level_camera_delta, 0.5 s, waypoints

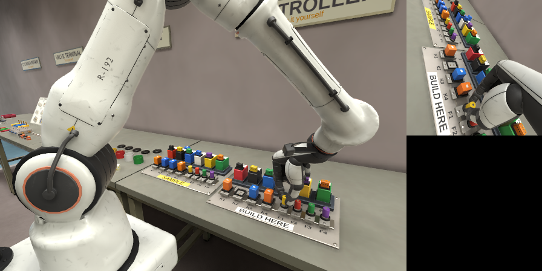R 228 346 518, -1 100 2, -20 -3 98, 2, tips 21 49 177, 23 81 178, 9 64 89, -15 61 80, -31 59 72. Base. Camera 1150, -1 28 96, 100 4 0

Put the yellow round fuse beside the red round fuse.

R500503500500500500498t501504499i501495499m500500500r500501500l501499500 B500500500
